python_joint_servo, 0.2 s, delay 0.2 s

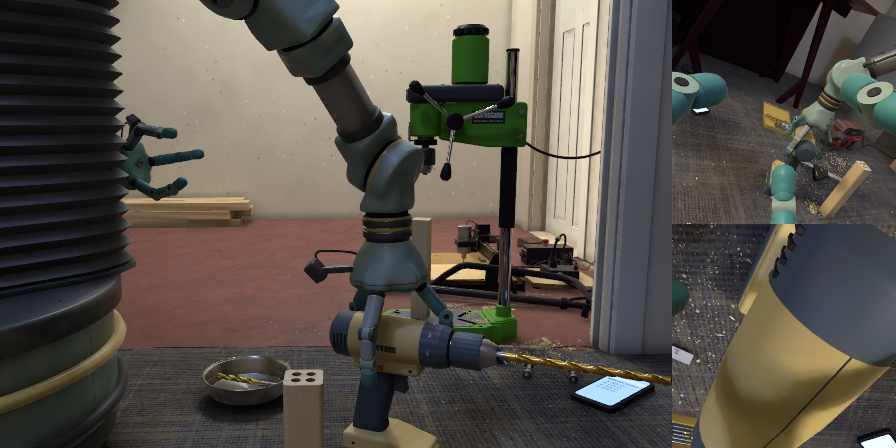R joints 43 42 -95 40 105 -45 -8, 414 -492 172, 1 -4 -100, 95 32 -1, 120, tips 0 -68 146, 58 35 147, -59 34 147. L joints 48 25 -125 78 -87 -73 -29, 415 -24 405, 44 -89 14, -53 -13 84, 76, tips 0 46 146, 40 -23 146, -40 -23 146. Torso joints 14. Camera -152 -961 458, 70 70 -16, 70 -71 -1
right.servo_j([0.743, 0.735, -1.661, 0.692, 1.832, -0.783, -0.144])
right.gripper.move(0.120)
right.move_thumb(0.000, -0.068, 0.146)
right.move_index(0.058, 0.035, 0.147)
right.move_middle(-0.059, 0.034, 0.147)
left.servo_j([0.846, 0.434, -2.180, 1.366, -1.521, -1.277, -0.514])
left.gripper.move(0.076)
left.move_thumb(0.000, 0.046, 0.146)
left.move_index(0.040, -0.023, 0.146)
left.move_middle(-0.040, -0.023, 0.146)
torso.move(0.014)

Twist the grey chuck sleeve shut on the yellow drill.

right.servo_j([0.769, 0.767, -1.683, 0.764, 1.798, -0.791, -0.079])
right.gripper.move(0.119)
right.move_thumb(0.000, -0.068, 0.147)
right.move_index(0.058, 0.034, 0.147)
right.move_middle(-0.058, 0.034, 0.147)
left.servo_j([0.846, 0.434, -2.180, 1.365, -1.521, -1.278, -0.513])
left.move_middle(-0.040, -0.024, 0.147)
